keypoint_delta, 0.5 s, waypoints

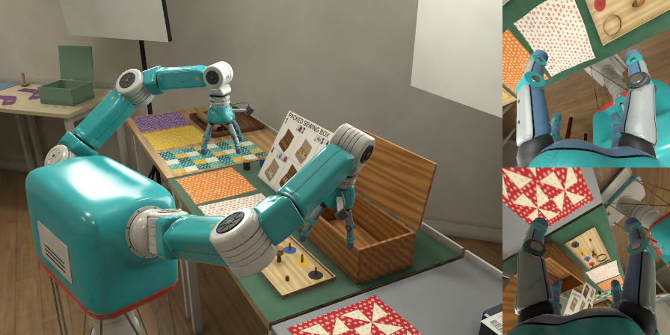R 146 541 909, -19 96 22, -65 -29 70, 126, tips 0 -73 123, 72 0 123, 0 72 123, -72 0 123. L -105 509 1346, 0 100 0, 69 0 -73, 126, tips 0 73 123, 73 0 123, 0 -73 123, -73 0 123. Base. Camera 825, -1 40 92, 100 3 0

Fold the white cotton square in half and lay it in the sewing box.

R512520554497500498481500481 L500500500 B500500500
